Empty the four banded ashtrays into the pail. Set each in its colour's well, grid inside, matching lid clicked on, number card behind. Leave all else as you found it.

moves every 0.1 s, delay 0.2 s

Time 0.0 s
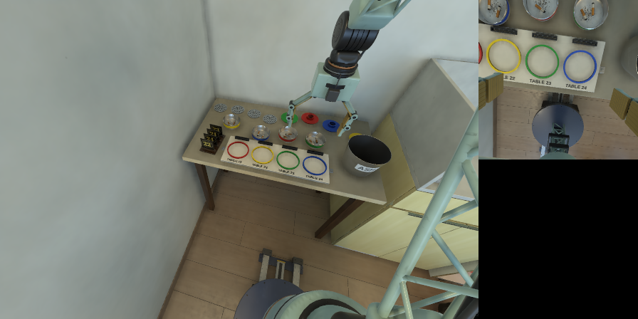C552 R574631389500600500597500474176e564460309

hold
B495500500
B483500500
B468500500
B459500500
B459500500
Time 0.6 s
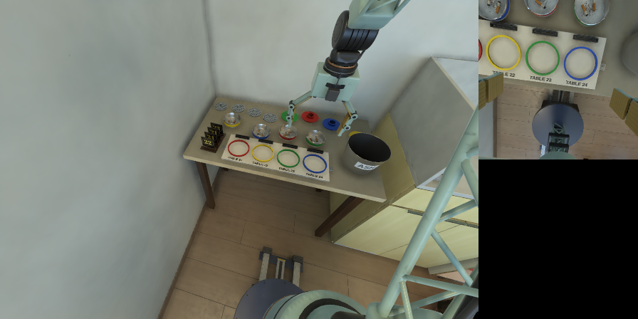C552 R574631389500600499596500474176e564460309

B469500500
B485500500
hold
hold
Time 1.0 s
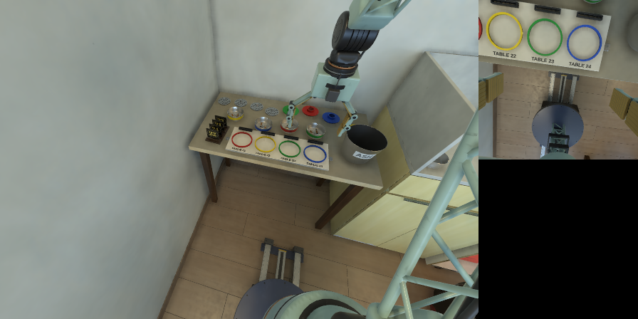C552 R574631389500600501596500474176e564460309

hold
hold
hold
R500507511504499499494
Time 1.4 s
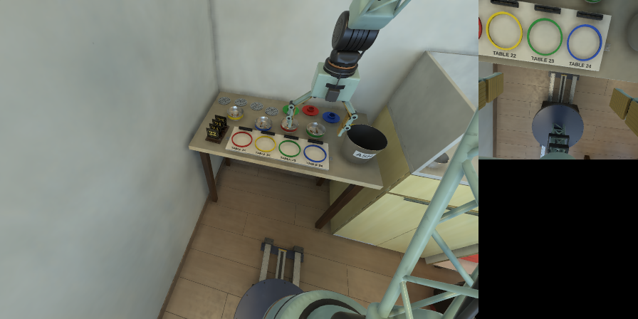C552 R574631389500600500596500474176e564460309

R499515525509498499482
R498525540515496498500
R499531550519495497479
R498533555522495497500
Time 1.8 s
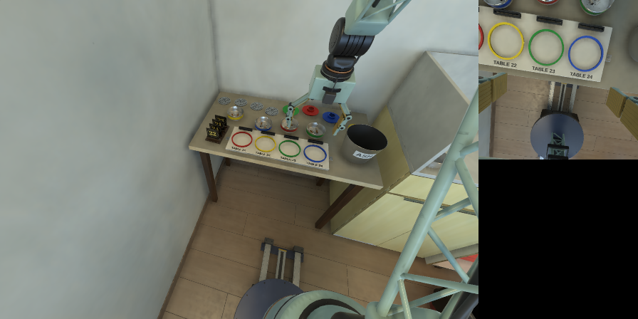C552 R574638399501599512597501477158e564463314

R498534557523495497484
R498533556524496496500
R498533557524496496484
R497532555523496496500
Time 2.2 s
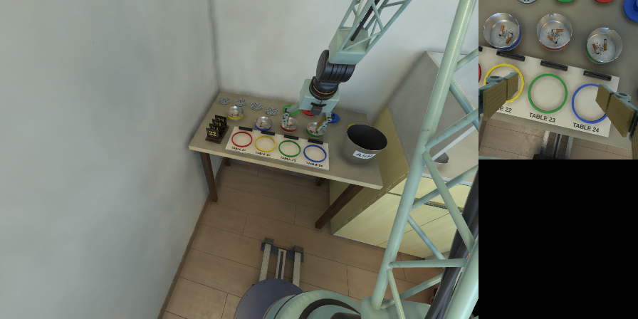C552 R573653424504591540599502485133e564474330

R497531552522496496491
R498526543519497497500
R499519531515498498500
R499509516510499498500
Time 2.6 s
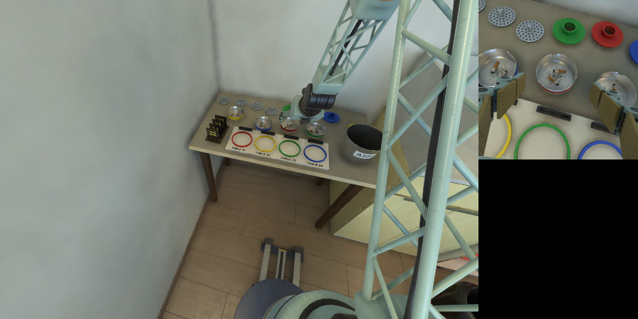C552 R572666445506577564600501490115e564491348

R499503505505499499500
hold
R500501500
hold
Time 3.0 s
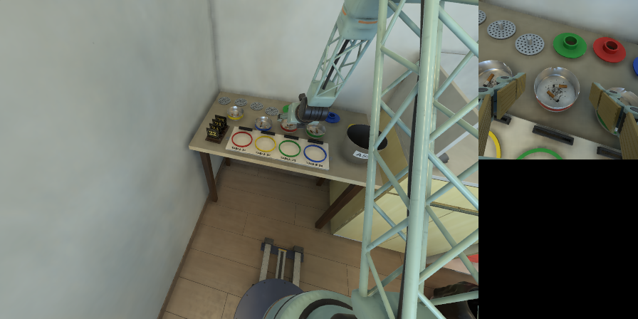C552 R572668450506571570600500492115e564496353

hold
R500507506
R501515512
R501524519
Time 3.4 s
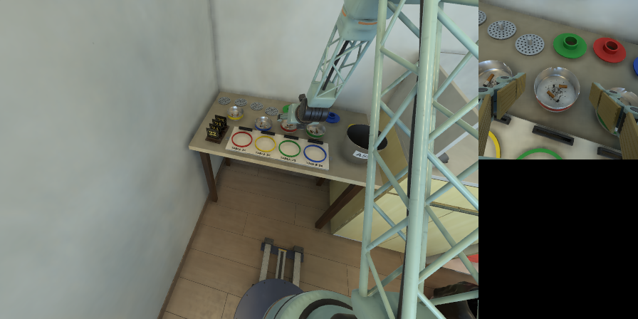C552 R572669451506571571600500492115e564498355

R501526521
R501525515
R501518506
R500508502
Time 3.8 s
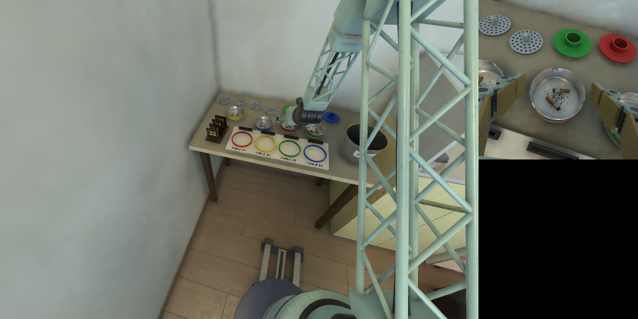C552 R573680458506571570600500492115e565508362

hold
hold
R500500499500500500473
hold
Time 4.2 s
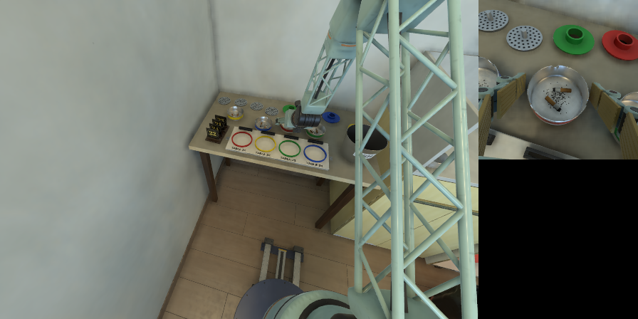C552 R573683459506571571600500492115e565510364

hold
hold
hold
hold
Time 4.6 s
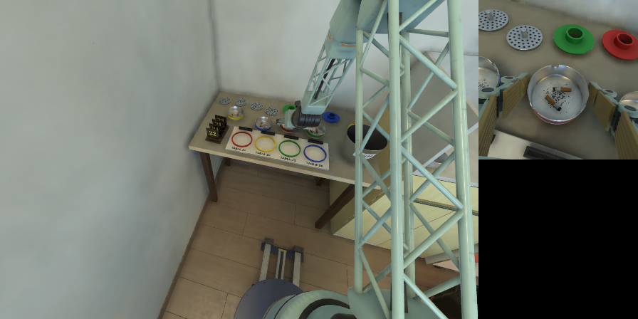C552 R573683459506571571600500492099e565510364

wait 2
R501487500
R504472498500502501500
R516460490500507504500
R529455484500511508500
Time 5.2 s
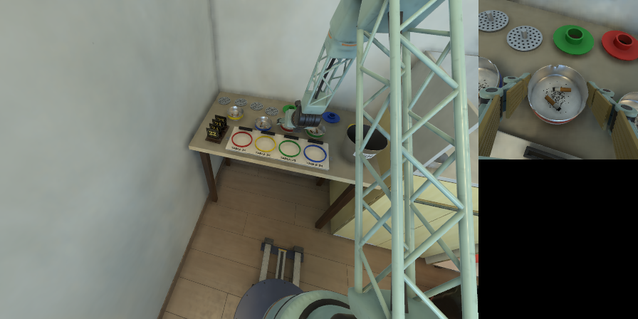C552 R573679459506570571600500491098e565506360

R541459477501515511500
R547466473502518512500
R550472471502520512500
R552473470502521512500
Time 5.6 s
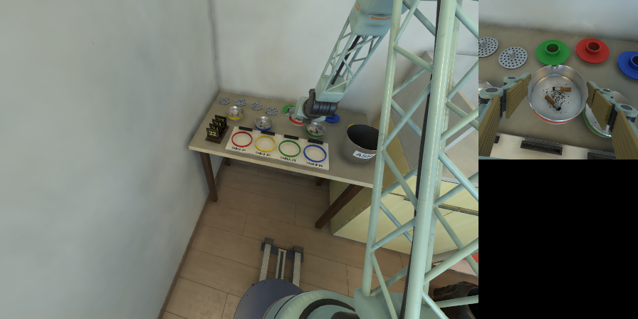C552 R587661451510570570595514473098e573490347

R553475470502522513500
R553476470502522513500
R553477470503522512500
R553480469503523512500
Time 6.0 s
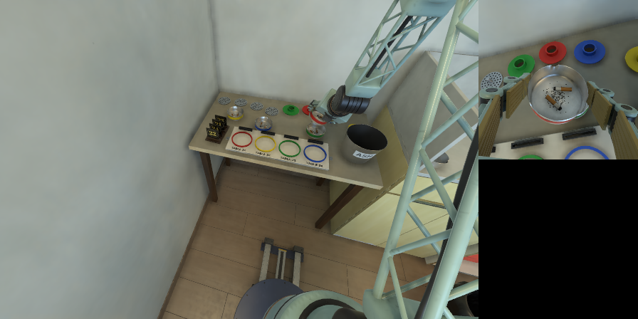C552 R609649438517570569578533447098e584480333

R554483469504523512500
R555484469504523512500
R556488468505523511500
R554492469505523510500
